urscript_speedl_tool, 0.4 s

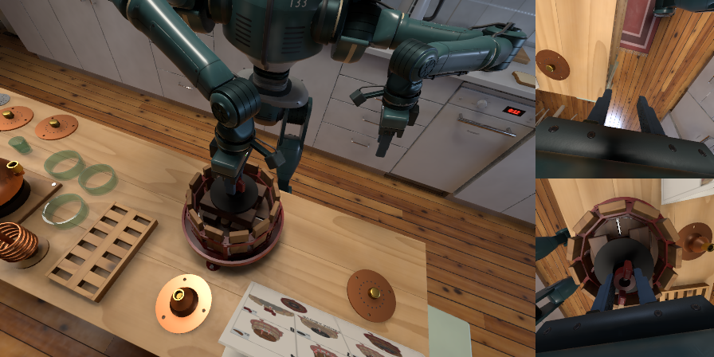R -25 450 321, -1 100 0, -30 0 -95, 31. L 330 413 435, 18 98 -7, 34 0 94, 42. Base. Camera 653, 9 80 60, 99 -11 0

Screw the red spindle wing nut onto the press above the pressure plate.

speedl(in_tool([-0.001, -0.001, 0.003, 0.00, -0.01, 0.01]), a=5) # right
rq_move(101) # right
speedl(in_tool([0.000, 0.000, 0.000, 0.00, 0.00, 0.00]), a=5) # left
rq_move(157) # left
set_base([0.000, 0.000, 0.000])
